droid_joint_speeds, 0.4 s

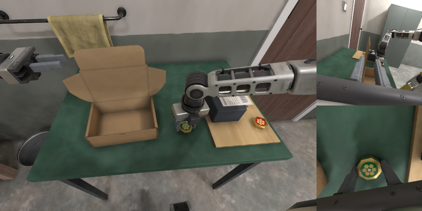R joints 78 42 -104 109 74 -73 67, 388 -155 16, 0 0 -100, 7 -100 0, 54. L joints 94 53 -122 67 19 81 65, 506 218 256, 1 -100 0, -100 -1 0, 24. Torso joints 395. Base. Head -8 50. Camera 116 -11 484, 64 -9 -76, -14 -99 0

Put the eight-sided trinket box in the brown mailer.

[0.24, 0.09, 0.19, 0.19, 0.27, -0.28, 0.01, 0.70, 0.00, 0.00, 0.00, 0.00, 0.00, 0.00, 0.00, 0.78, 0.000, 0.000, 0.000, 0.000, 0.00, 0.00]
